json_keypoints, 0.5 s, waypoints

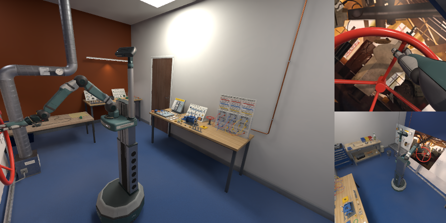R 766 -5 1229, 51 0 -86, 86 -5 51, 33, tips 55 104 74, 31 151 81, 4 153 102. Base. Camera 640 1308 1711, -70 -66 -28, -70 71 5
{"arm": {"points": [704.7, -5.6, 1331.9, 743.4, -4.1, 1215.3, 788.8, -6.5, 1242.3], "thumb": [55.2, 104.2, 74.2], "index": [31.1, 151.2, 81.3], "middle": [4.0, 153.1, 101.6]}, "base": [0.0, 0.0, 0.000]}

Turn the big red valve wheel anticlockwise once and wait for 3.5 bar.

{"arm": {"points": [585.5, 3.0, 1338.3, 627.2, 1.3, 1223.1, 669.6, 0.6, 1249.2], "thumb": [55.3, 104.5, 74.4], "index": [29.8, 144.9, 94.3], "middle": [4.1, 152.9, 101.8]}, "base": [-0.1, 0.0, 0.001]}
